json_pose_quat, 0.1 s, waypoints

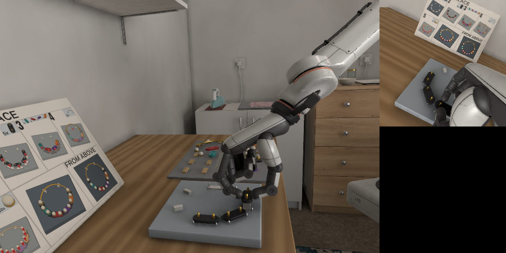R 608 103 44, 10 21 -97, 91 -42 1, 7, tips 25 45 155, 25 84 157, 9 64 90, -14 60 80, -31 60 72. Base. Camera 812 626 334, -17 -96 -22, -98 18 -6
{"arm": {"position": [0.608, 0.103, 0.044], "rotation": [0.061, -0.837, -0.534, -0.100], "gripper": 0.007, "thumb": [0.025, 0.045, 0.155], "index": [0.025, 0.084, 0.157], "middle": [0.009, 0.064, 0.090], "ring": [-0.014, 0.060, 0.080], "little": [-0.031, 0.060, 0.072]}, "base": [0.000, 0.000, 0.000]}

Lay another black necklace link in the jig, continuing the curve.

{"arm": {"position": [0.606, 0.098, 0.034], "rotation": [0.062, -0.831, -0.544, -0.095], "gripper": 0.000, "thumb": [0.025, 0.053, 0.152], "index": [0.026, 0.077, 0.154]}, "base": [0.000, 0.001, 0.000]}
